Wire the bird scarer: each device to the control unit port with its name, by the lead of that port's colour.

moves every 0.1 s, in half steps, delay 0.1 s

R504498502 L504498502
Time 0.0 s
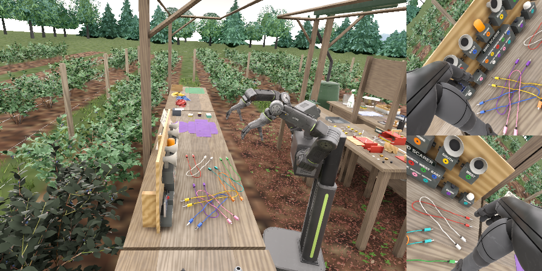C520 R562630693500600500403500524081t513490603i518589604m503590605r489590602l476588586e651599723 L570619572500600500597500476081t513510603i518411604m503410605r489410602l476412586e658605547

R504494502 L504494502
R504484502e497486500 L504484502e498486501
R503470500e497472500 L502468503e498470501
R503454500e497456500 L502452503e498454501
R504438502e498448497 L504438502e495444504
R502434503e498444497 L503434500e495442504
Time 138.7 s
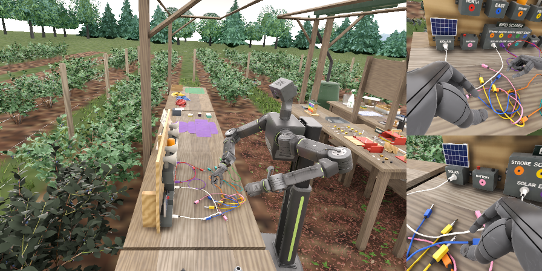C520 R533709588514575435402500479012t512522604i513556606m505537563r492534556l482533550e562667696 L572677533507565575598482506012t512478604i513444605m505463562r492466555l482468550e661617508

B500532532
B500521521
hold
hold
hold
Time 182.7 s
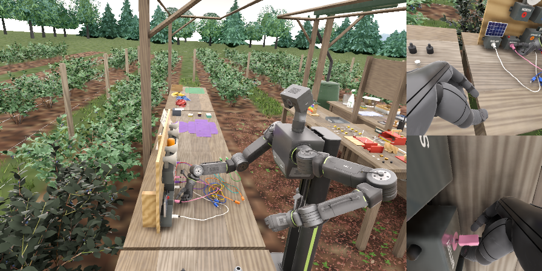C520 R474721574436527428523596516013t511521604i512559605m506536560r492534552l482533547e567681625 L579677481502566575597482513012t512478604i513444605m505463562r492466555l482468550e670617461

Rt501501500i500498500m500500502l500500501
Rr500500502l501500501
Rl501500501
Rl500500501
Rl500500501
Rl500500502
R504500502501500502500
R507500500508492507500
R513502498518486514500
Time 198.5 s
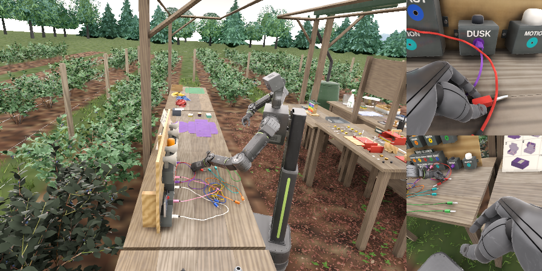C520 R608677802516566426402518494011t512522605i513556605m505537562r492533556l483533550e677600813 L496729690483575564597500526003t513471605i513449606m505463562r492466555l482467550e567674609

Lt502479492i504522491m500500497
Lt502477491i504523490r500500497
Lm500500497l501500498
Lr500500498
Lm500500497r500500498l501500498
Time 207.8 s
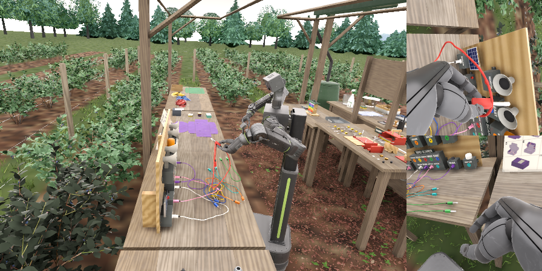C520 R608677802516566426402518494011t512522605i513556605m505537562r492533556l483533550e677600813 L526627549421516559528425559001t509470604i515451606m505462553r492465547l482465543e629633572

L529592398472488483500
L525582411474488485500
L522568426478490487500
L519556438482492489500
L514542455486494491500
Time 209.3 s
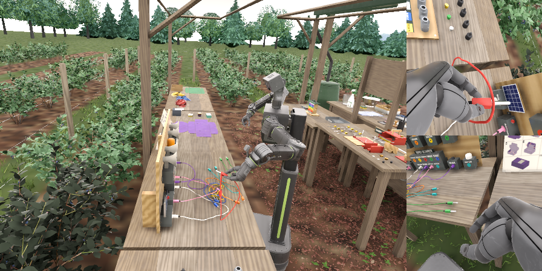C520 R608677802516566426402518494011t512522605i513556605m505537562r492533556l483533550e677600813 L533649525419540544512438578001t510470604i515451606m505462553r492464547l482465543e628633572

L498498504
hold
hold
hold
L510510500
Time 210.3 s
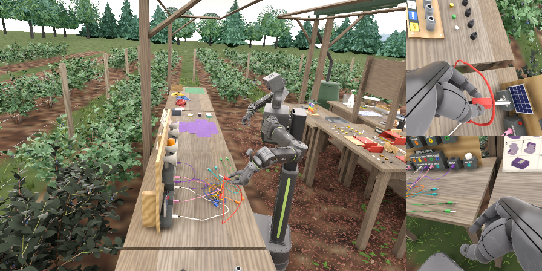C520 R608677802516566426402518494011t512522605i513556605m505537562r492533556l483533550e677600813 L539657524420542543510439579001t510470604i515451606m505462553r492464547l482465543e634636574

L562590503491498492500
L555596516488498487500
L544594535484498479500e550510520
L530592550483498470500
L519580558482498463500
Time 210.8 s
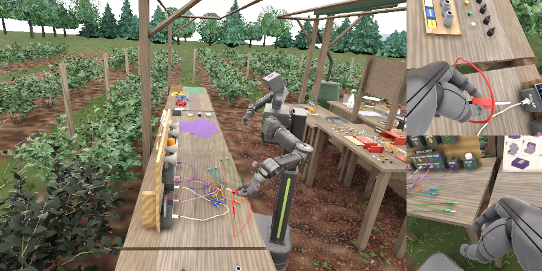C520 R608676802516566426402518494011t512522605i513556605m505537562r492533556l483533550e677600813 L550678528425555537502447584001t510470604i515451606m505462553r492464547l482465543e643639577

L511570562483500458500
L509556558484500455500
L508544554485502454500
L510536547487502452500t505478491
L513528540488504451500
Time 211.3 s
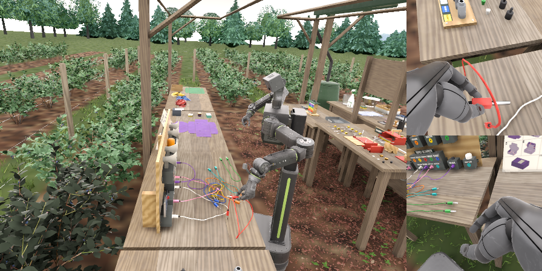C520 R608677802516566426402518494011t512522605i513556605m505537562r492533556l483533550e677600813 L552688538443577530489456589001t510470604i515451606m505462553r492464547l482465543e643630576

L515524534491504452500
L517520530493504450500e460472487
L520516527493504450500e456472488
L522512526493504450500e452464489
L529508526494504452500e448452491
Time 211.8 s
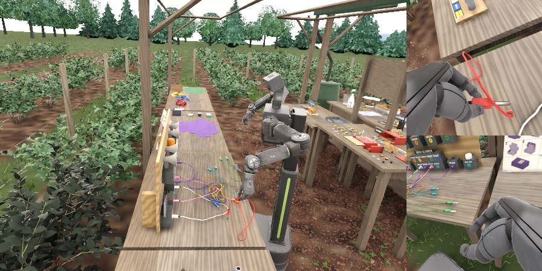C520 R608677802516566426402518494011t512522605i513556605m505537562r492533556l483533550e677600813 L557693544473592527478467592001t509470604i515451606m505462553r492464547l482465543e634623573

L534504525495504454500e451448494
L547496522497504460500e470448500
L554486519499502468500e488442507
L554480515500502477500e500444510
L544478509501500484500e504446512
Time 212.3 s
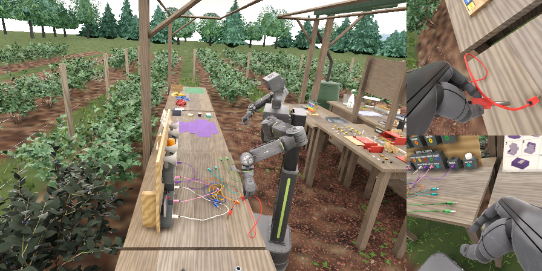C520 R608677802516566426402518494011t512522605i513556605m505537562r492533556l483533550e677600813 L566692548498597525473475593001t509470604i515451606m505462553r492464547l482465543e629612574

L529484506e502462509
L514490502
L506496501
hold
hold
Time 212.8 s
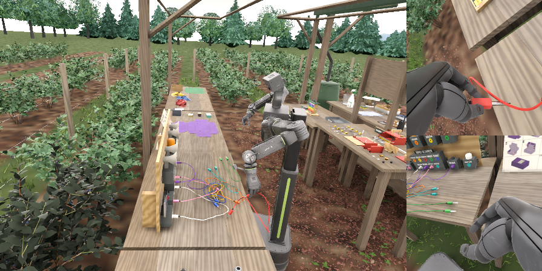C520 R608677802516566426402518494011t512522605i513556605m505537562r492533556l483533550e677600813 L570690549501597525472476593001t509470604i515451606m505462553r492464547l482465543e629607575

hold
hold
hold
hold
hold
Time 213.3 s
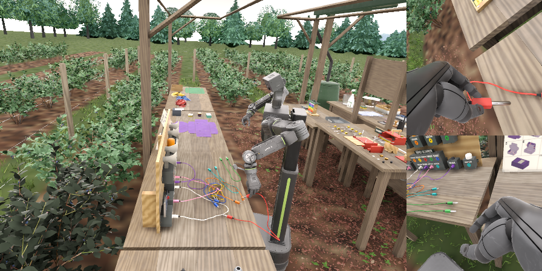C520 R608677802516566426402518494011t512522605i513556605m505537562r492533556l483533550e677600813 L570690549501597525472476593001t509470604i515451606m505462553r492464547l482465543e629607575

hold
hold
hold
hold
hold
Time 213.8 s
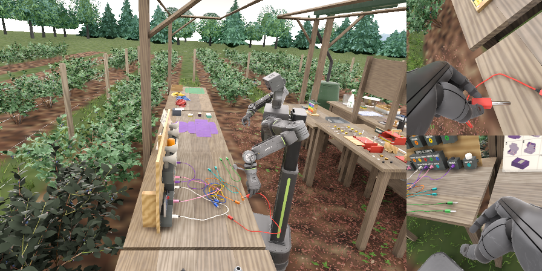C520 R608677802516566426402518494011t512522605i513556605m505537562r492533556l483533550e677600813 L570690549501597525472476593001t509470604i515451606m505462553r492464547l482465543e629607575

hold
hold
hold
hold
hold
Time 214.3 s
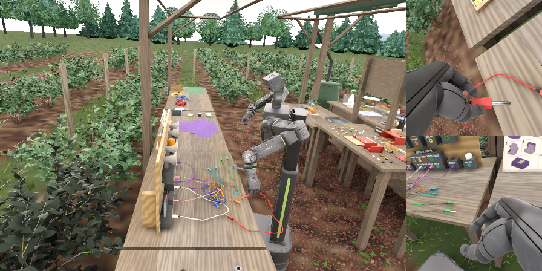C520 R608677802516566426402518494011t512522605i513556605m505537562r492533556l483533550e677600813 L570690549501597525472476593001t509470604i515451606m505462553r492464547l482465543e629607575

hold
hold
hold
hold
hold
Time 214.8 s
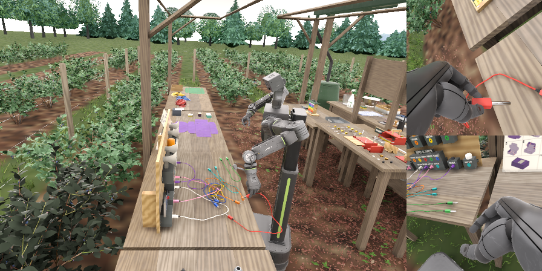C520 R608677802516566426402518494011t512522605i513556605m505537562r492533556l483533550e677600813 L570690549501597525472476593001t509470604i515451606m505462553r492464547l482465543e629607575

hold
L488496501500500507500e497492502
L475492504502498516500e495486504
L456484508504496525500e497490502
L438478511505494534500
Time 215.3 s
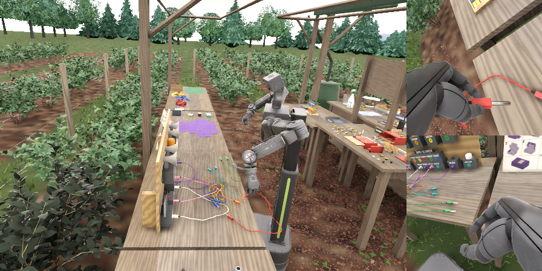C520 R608677802516566426402518494011t512522605i513556605m505537562r492533556l483533550e677600813 L567689549495596526473474592001t509470604i515451606m505462553r492464547l482465543e629606575

L415472516507494540500
L397468523508492544500
L379464529511490544500
L365462534511490542500
L358462537512488539500
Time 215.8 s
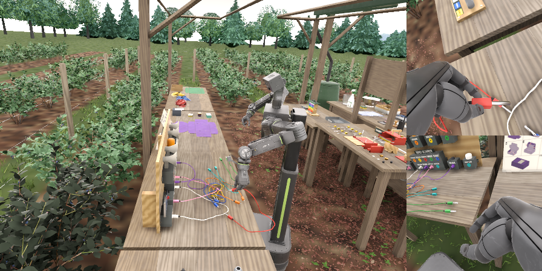C520 R608677802516566426402518494011t512522605i513556605m505537562r492533556l483533550e677600813 L546683553468590530476461589001t509470604i515451606m505462553r492464547l482465543e625610573

L354462539512488536500
L354464542512488533500
L354466542511488532500
L352468543510488530500
L354472542509488528500
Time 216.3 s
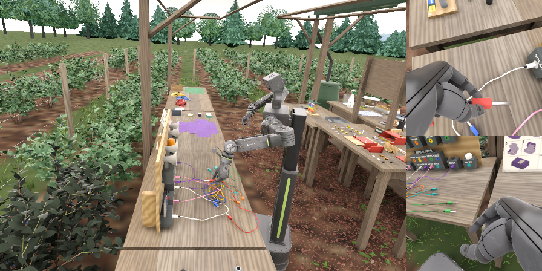C520 R608677802516566426402518494011t512522605i513556605m505537562r492533556l483533550e677600813 L516676561446578533479450584001t509470604i515451606m505462553r492464547l482465543e609617572

L362476536506488525500
L374480529507490522500
L396486521503492518500
L414490515502494513500
L436494505
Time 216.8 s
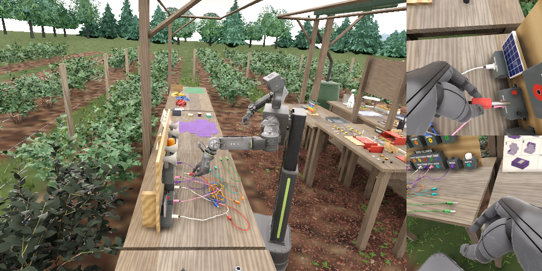C520 R608677802516566426402518494011t512522605i513556605m505537562r492533556l483533550e677600813 L491672567435568533481444580001t509470604i515451606m505462553r492464547l482465543e591625574

L454496502499498506500
L473500500
L484500499
hold
hold
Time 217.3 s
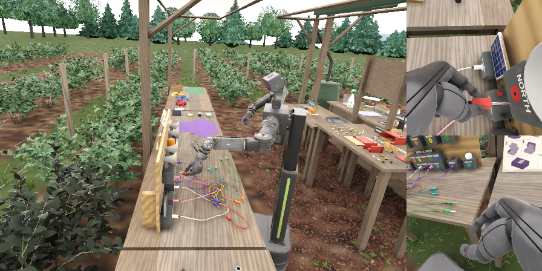C520 R608677802516566426402518494011t512522605i513556605m505537562r492533556l483533550e677600813 L484672567433567532482443580001t509470604i515451606m505462553r492464547l482465543e585627576

hold
hold
hold
hold
L504498499
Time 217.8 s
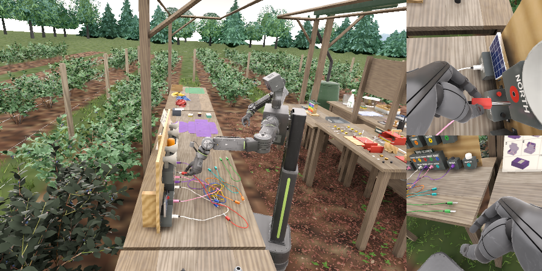C520 R608677802516566426402518494011t512522605i513556605m505537562r492533556l483533550e677600813 L484672567433567532482443580001t509470604i515451606m505462553r492464547l482465543e585627576

L506498498
hold
hold
hold
hold
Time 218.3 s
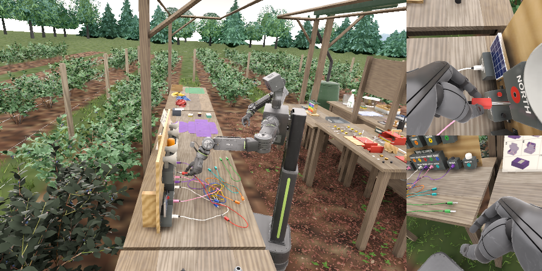C520 R608677802516566426402518494011t512522605i513556605m505537562r492533556l483533550e677600813 L485672567433567532482443580001t509470604i515451606m505462553r492464547l482465543e585627576

hold
hold
hold
hold
hold
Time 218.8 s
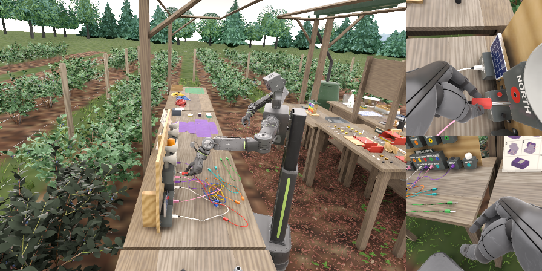C520 R608677802516566426402518494011t512522605i513556605m505537562r492533556l483533550e677600813 L485672567433567532482443580001t509470604i515451606m505462553r492464547l482465543e586627576

hold
hold
hold
hold
hold
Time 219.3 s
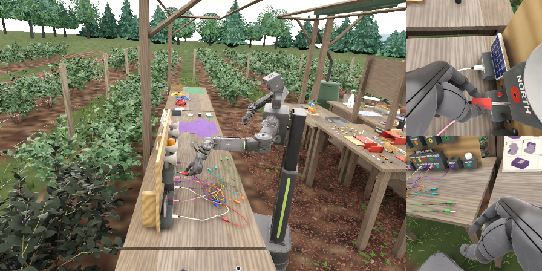C520 R608677802516566426402518494011t512522605i513556605m505537562r492533556l483533550e677600813 L485672567433567532482443580001t509470604i515451606m505462553r492464547l482465543e585627576

L498496497500494497500
L494496495500488493500
L490494493500484490500
L487496492500482487500
L489498496
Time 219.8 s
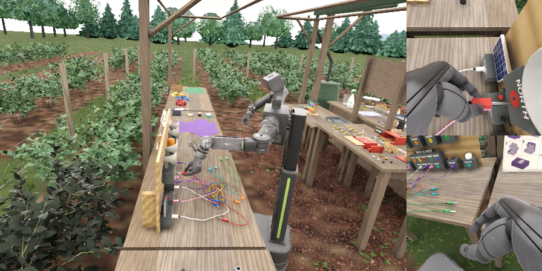C520 R608677802516566426402518494011t512522605i513556605m505537562r492533556l483533550e677600813 L483671565434570527472444578001t509470604i515451606m505462553r492464547l482465543e581629578

L490500497
L493502498
L493502500498498501500
L493502500499496506500
L492500503499494508500
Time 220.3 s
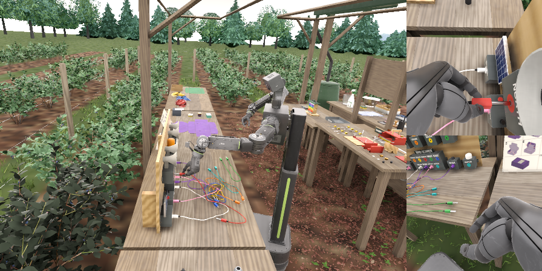C520 R608677802516566426402518494011t512522605i513556605m505537562r492533556l483533550e677600813 L481672565434571525470445578001t509470604i515451606m505462553r492464547l482465543e578630580

L492500503500492513500
L494500502501490514500
L497500502501492512500
hold
hold
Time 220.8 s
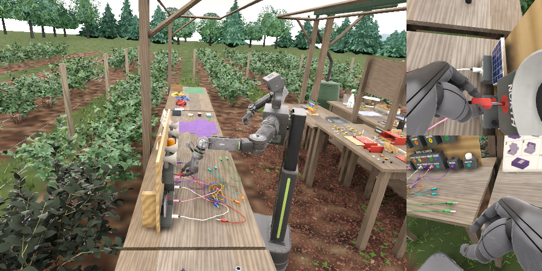C520 R608677802516566426402518494011t512522605i513556605m505537562r492533556l483533550e677600813 L479672565428566521470442576001t509470604i515451606m505462553r492464547l482465543e579630579

hold
hold
L494498499t506475489i503525487
L487498500498498501500t506473487i504528485
L483498500499498498500t506472487
L483496500499496498500
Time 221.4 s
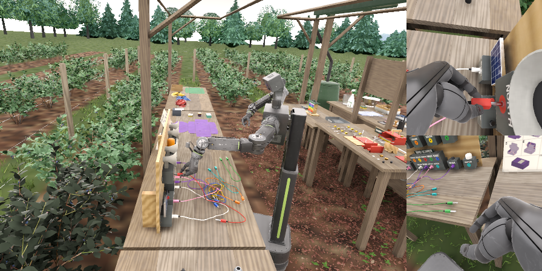C520 R608677802516566426402518494011t512522605i513556605m505537562r492533556l483533550e677600813 L478672565427566520469443576000t508469604i514451606m505462553r492464547l482465543e577631580

L484498502500496497500t508472487
L485498504500496497500
L485498504500496497500
L484498505500494497500
L481498504
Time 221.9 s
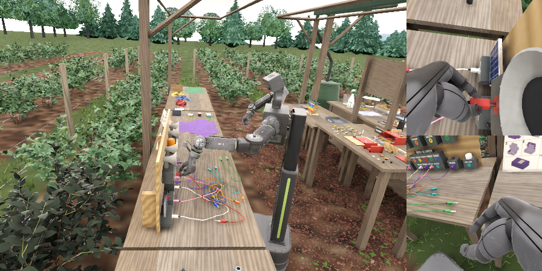C520 R608677802516566426402518494011t512522605i513556605m505537562r492533556l483533550e677600813 L476672565429568518466443575000t506468604i514451606m505462552r492464547l482465543e573632583

L479500506500496497500
L480500503499496498500t511474488
L480500503
L481500502500498500500
L482500503
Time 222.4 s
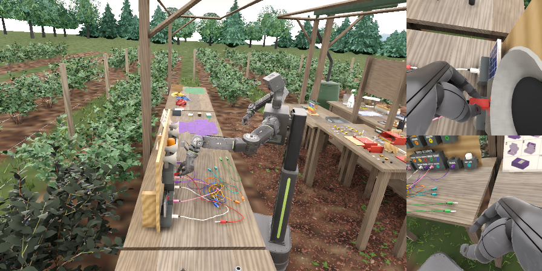C520 R608677802516566426402518494011t512522605i513556605m505537562r492533556l483533550e677600813 L473672565429569516463444574000t506468603i513450606m505462552r492464547l482465543e570633585

L482500503
L482500503e486494511
Lt513474488
hold
hold
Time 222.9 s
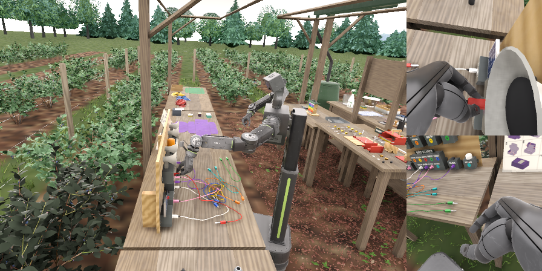C520 R609677802516566426402518494011t512522605i513556605m505537562r492533556l483533550e677600813 L472671565429569516462444574000t504467603i513450606m505462552r492464547l482465543e568632586

hold
Lt515476488
hold
L490502503
L501500502
L511498502t512482493i504523490
L514496502t504493498i501508497
Lt499500500i500499500
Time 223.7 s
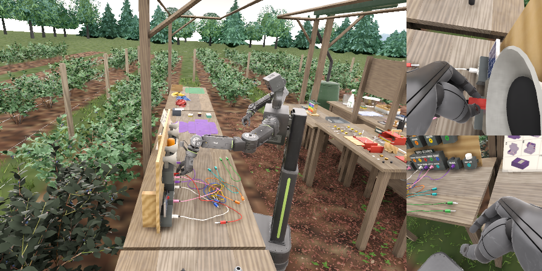C520 R608677802516566426402518494011t512522605i513556605m505537562r492533556l483533550e677600813 L473672565429569516463444574000t506468603i514450606m505462552r492464547l482465543e570632585

Lt499500499i500498500
Lt499501500i499498500
Lt499502499
Lt501506500i499496499m500500501r500501501l500501501
Lt504508501i499495499m500501505r500500503l500500502
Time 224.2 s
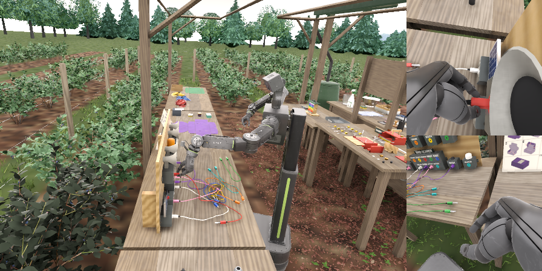C520 R608677802516566426402518494011t512522605i513556605m505537562r492533556l483533550e677600813 L474671565429569516463444574003t504469603i513446606m505462552r492464547l482465543e571631584

Lt506507502i500496499m500501504r500501503l500501503
Lt506504501i500499500m500501506r500502504l501502504
L503496498i500502500m500499503r500502505l501502504
L510480487498502504500t503501500m500499503r500501504l500500503
L523464478499504508500m500500502r500500504l500500502
